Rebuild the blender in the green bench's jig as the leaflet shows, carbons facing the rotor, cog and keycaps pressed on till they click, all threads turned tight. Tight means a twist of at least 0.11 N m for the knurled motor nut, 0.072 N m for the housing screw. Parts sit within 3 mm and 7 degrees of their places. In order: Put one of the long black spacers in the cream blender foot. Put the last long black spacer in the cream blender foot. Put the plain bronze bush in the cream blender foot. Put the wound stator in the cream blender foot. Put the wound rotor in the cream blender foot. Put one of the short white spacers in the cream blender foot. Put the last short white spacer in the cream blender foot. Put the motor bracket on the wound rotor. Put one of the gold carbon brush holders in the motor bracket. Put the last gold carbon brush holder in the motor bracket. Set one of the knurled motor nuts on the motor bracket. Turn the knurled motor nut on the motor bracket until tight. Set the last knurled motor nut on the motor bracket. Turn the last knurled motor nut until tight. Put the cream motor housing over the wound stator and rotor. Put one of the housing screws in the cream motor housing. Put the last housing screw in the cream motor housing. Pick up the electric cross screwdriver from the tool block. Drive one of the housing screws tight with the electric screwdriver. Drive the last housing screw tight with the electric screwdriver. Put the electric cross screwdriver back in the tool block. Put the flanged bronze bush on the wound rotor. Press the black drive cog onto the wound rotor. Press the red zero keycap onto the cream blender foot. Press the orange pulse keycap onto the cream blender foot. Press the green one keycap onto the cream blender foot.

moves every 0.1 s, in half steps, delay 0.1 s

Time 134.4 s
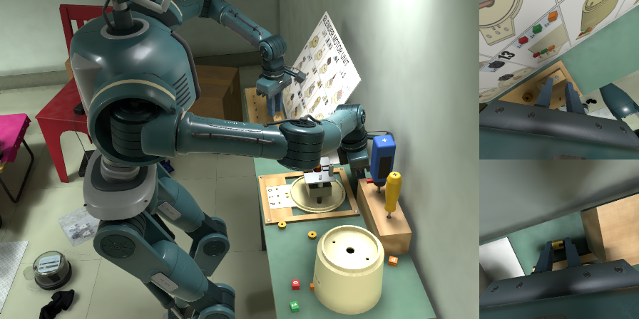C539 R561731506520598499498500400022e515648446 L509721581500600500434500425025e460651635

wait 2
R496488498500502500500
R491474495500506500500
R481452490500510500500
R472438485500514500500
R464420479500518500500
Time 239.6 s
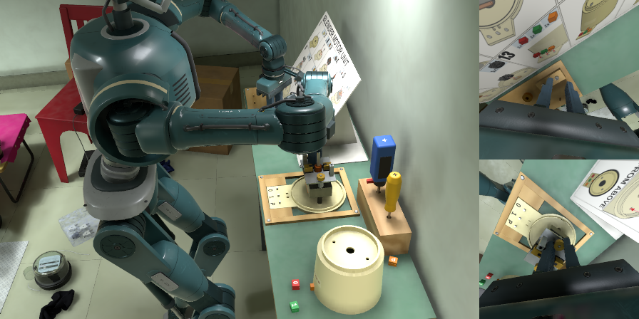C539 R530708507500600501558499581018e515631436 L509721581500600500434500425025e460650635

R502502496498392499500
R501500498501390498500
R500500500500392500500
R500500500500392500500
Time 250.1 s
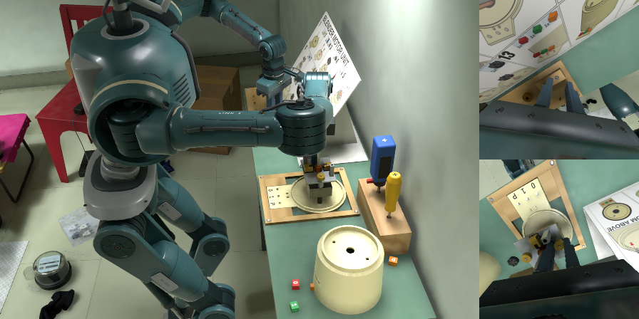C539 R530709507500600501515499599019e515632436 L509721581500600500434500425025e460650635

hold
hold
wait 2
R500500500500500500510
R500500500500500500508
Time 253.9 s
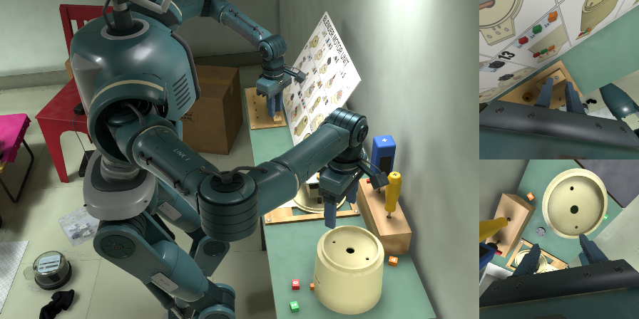C539 R536692441500600500444500417076e484630388 L509721581500600500434500425025e460650635

R504508441500430500500
R505510448498438499500
R503512456497448501500
R503512470499462502500
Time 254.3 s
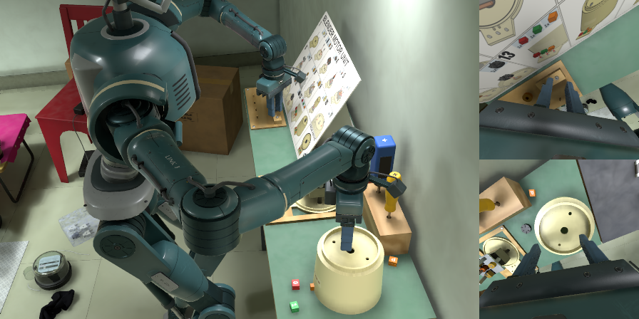C539 R537694429501600500487500401076e477632384 L509721581500600500434500425025e460650635

R502508479500474500500
R500506487500484500500
R500504491500492500500
R500502496500496500500
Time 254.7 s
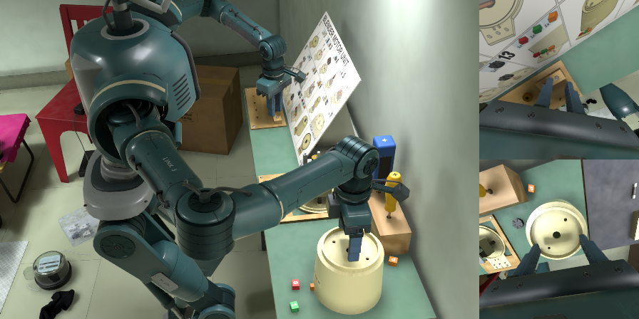C539 R537696425500600500505500400076e475633382 L509721581500600500434500425025e460650635

hold
hold
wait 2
R506510506
R510520510500502500500
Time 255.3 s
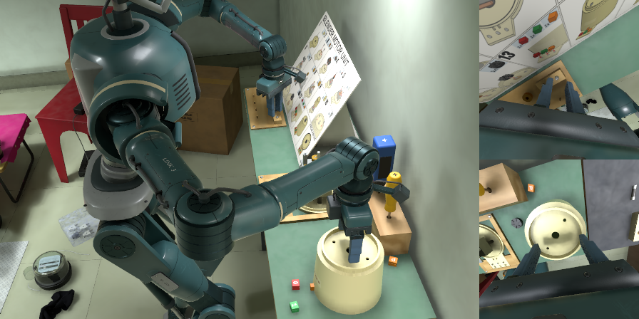C539 R537696425500600500506500400076e475633382 L509721581500600500434500425025e460650635

R509528509
R504526505
R503518504
R501512503
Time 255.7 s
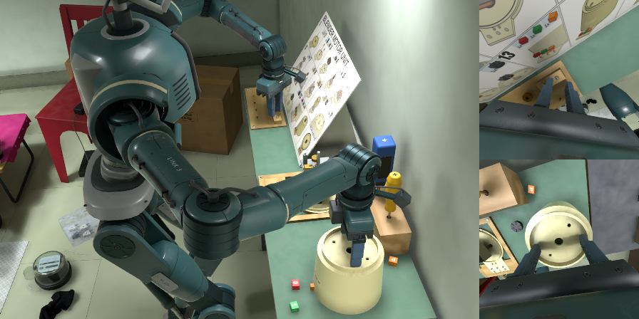C539 R539701426500600500505500400076e478634384 L509721581500600500434500425025e460650635

hold
R500502500500500500534
hold
R500502500
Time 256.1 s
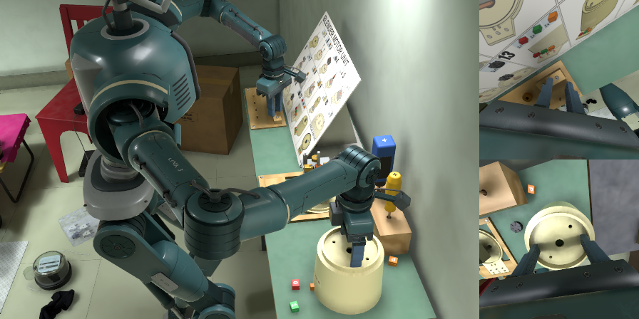C539 R539702427500600500505500400086e478635384 L509721581500600500434500425025e460650635

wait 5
R500502500
hold
hold
R499490502
R500472504
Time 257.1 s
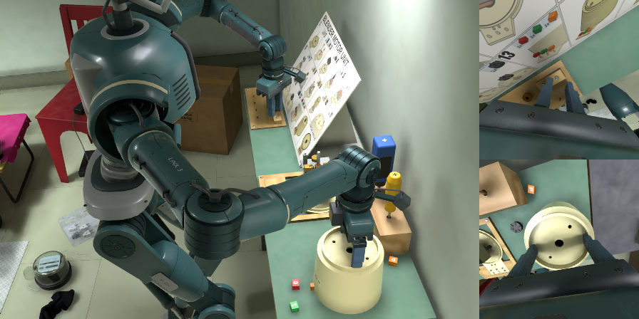C539 R539702427500600500505500400088e478635384 L509721581500600500434500425025e460650635

R501444512
R500424518e504470505
R498410526e506470506
R496408537e514468512
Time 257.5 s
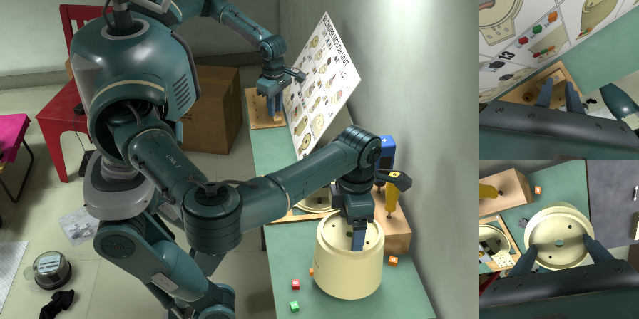C539 R538688430500600500505500400088e478630384 L509721581500600500434500425025e460650635

R494424558
R492440579
R490452596
R489456605
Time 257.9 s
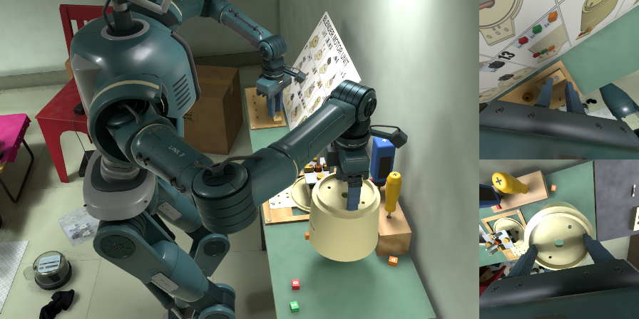C539 R537675443500600500505500400088e483626388 L509721581500600500434500425025e460650635

R488458607
R489456610
R490456608e550462567
R489458610e547460573
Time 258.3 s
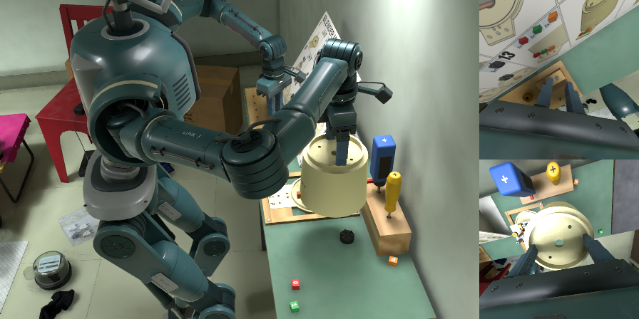C539 R534667465500600500505500400088e494620399 L509721581500600500434500425025e460650635

R488466609e545466578
R488478607e541474581
R490492592501498498500
R493504573
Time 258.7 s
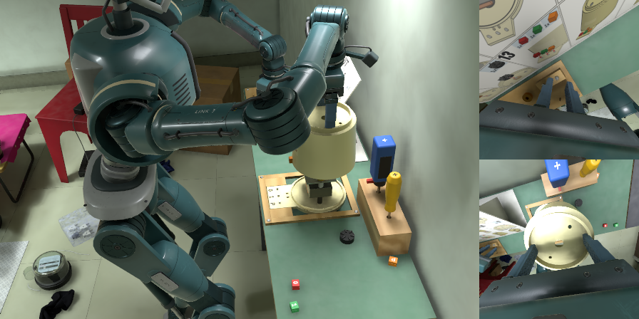C539 R532661487500600500505500400088e504613415 L509721581500600500434500425025e460650635

R494512549
R497512532
R498508517
R499506511
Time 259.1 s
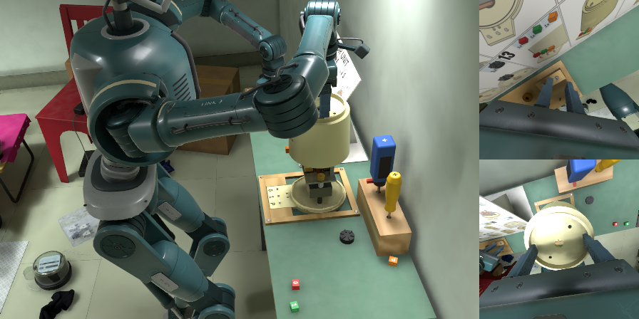C539 R531663497500600500506500400088e508612425 L509721581500600500434500425025e460650635

hold
hold
hold
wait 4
R502510501
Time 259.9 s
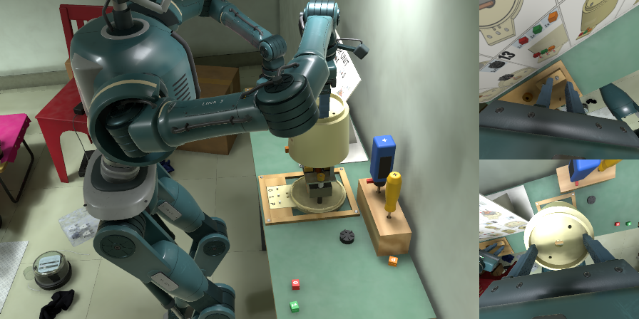C539 R531664498500600500506500400088e508613426 L509721581500600500434500425025e460650635

R502524501
R502544501
R499562502
R499580502e508528502
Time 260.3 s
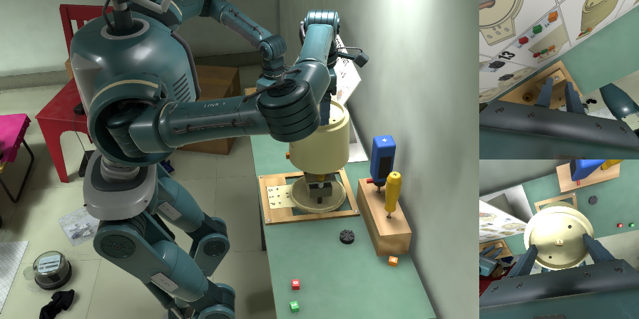C539 R531670498500600500506500400088e509615426 L509721581500600500434500425025e460650635

R500586500e508532502
R500576500
R500560500
R500540500
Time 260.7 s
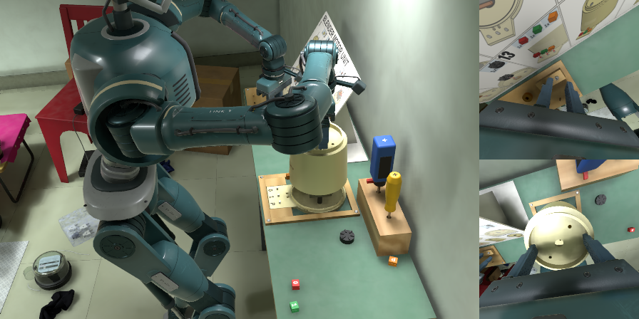C539 R531687498500600500506500400088e511622426 L509721581500600500434500425025e460650635

R500526500498502499500
R500514500
R500508500
hold
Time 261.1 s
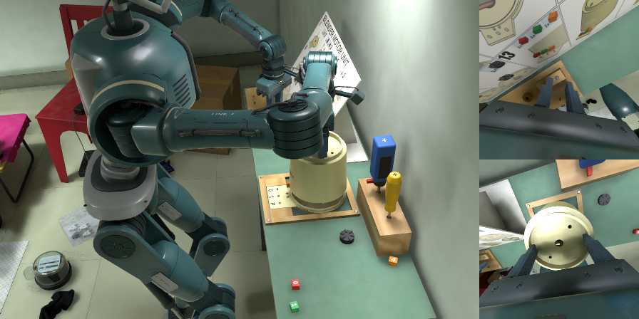C539 R531692498500600500505500400088e512625427 L509721581500600500434500425025e460650635

hold
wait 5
R500500500
R500504500
R500506500502498501500
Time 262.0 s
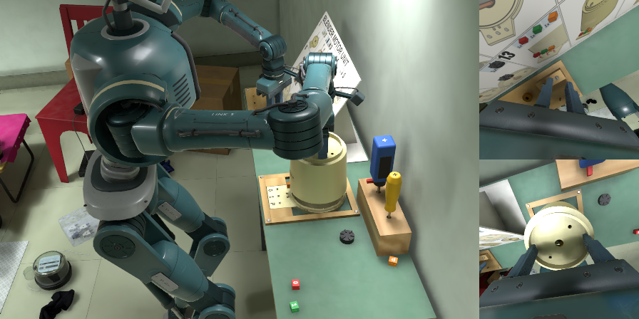C539 R531693498501600500505500400088e512625426 L509721581500600500434500425025e460650635

R500508500
R500508500500500500500
R500508500
R500508500
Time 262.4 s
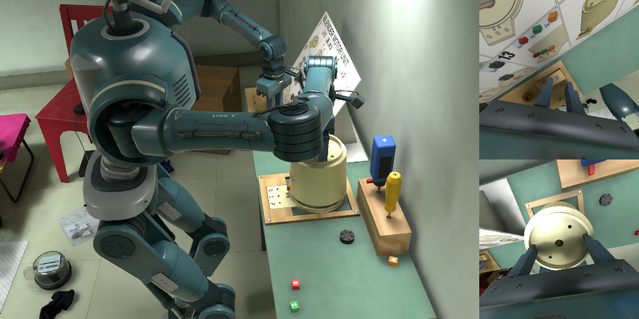C539 R531695498500600500506500400088e512627426 L509721581500600500434500425025e460650635

R498508499
R498508499
R500504500
R500504500
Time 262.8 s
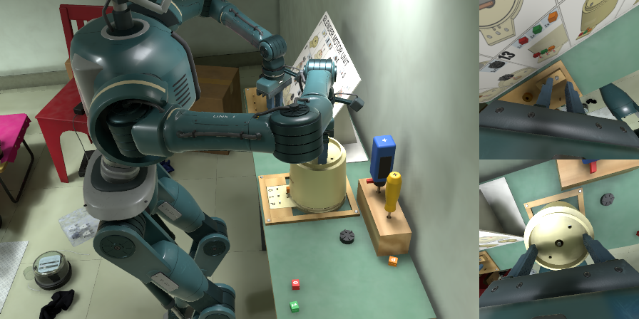C539 R531696498500600500506500400088e512627426 L509721581500600500434500425025e460650635

R500504500
R500504500
R500502500
R500504500
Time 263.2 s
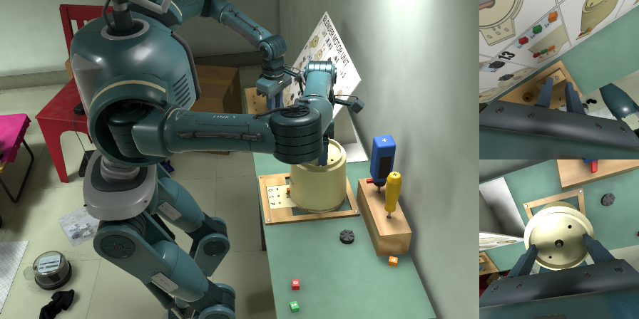C539 R531697498500600500506500400088e512628426 L509721581500600500434500425025e460650635

R499504502
R499504502
hold
R498502499
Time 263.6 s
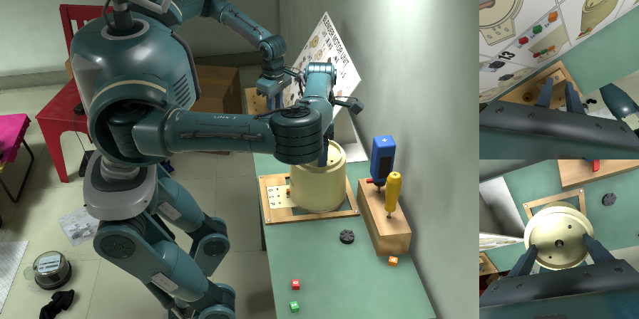C539 R531698498500600500506500400088e512629427 L509721581500600500434500425025e460650635

R499502497
hold
R503500499
hold
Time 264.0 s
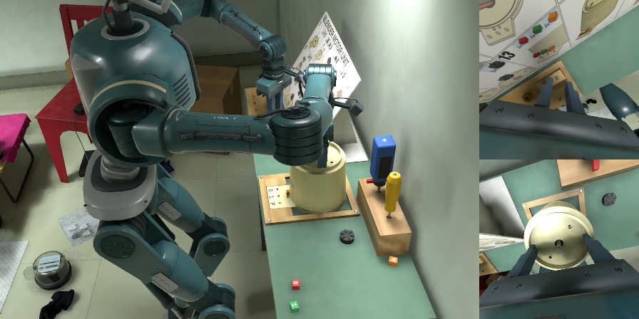C539 R531699498500600500506500400088e512629426 L509721581500600500434500425025e460650635

R502502501
R499502502
R499504502
R500504500
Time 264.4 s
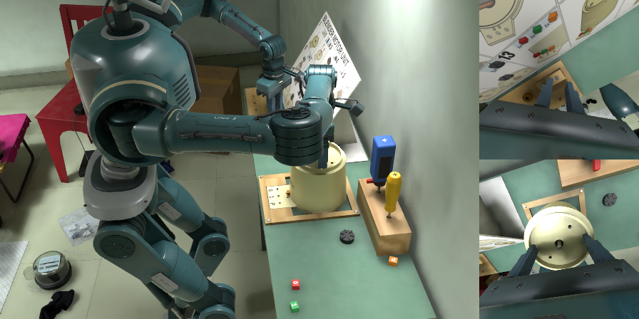C539 R531700498500600500506500400088e512629427 L509721581500600500434500425025e460650635

R500504500
hold
R498504499
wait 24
R500504500500500500489 L504506500
L508512502
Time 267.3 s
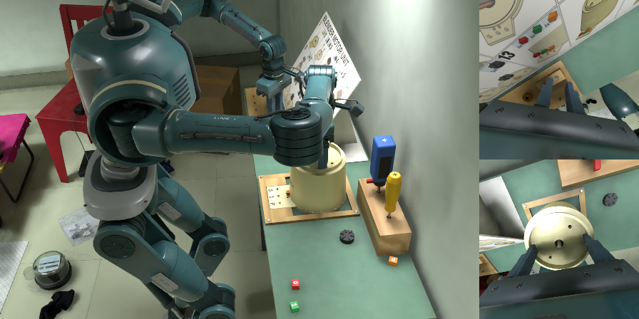C539 R531700498500600500506500400088e512629427 L509721581500600500434500425025e460650635

L508516502
L506514501
L504512502
L502508501
